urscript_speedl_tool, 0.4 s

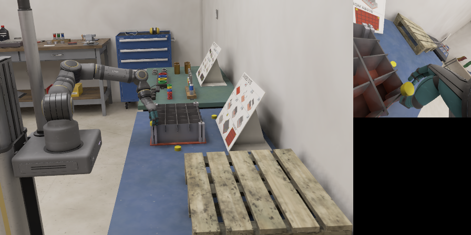R -126 553 1582, 3 100 1, 33 0 -94, 39, tips 13 13 104, 20 65 105, 5 63 105. Base. Camera 1444, -1 32 95, 100 3 0

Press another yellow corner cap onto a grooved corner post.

speedl(in_tool([0.000, 0.000, -0.026, 0.00, 0.00, 0.00]), a=5)
rq_move(121)
set_thumb([0.000, 0.003, 0.001])
set_index([0.000, 0.000, 0.000])
set_middle([0.000, 0.000, 0.000])
set_base([0.000, 0.000, 0.000])
